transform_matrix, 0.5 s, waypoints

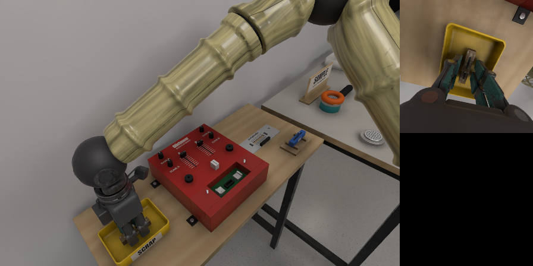R 547 165 35, 1 -1 -100, -98 -18 -1, 30. Camera 208 162 564, 66 -37 -65, -54 -84 -6
matrix: 0.180 -0.984 0.008 0.547 -0.984 -0.180 -0.007 0.165 0.008 -0.007 -1.000 0.035; gripper: 0.030

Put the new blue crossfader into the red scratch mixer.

matrix: 0.180 -0.984 0.009 0.546 -0.984 -0.180 -0.006 0.157 0.007 -0.008 -1.000 0.103
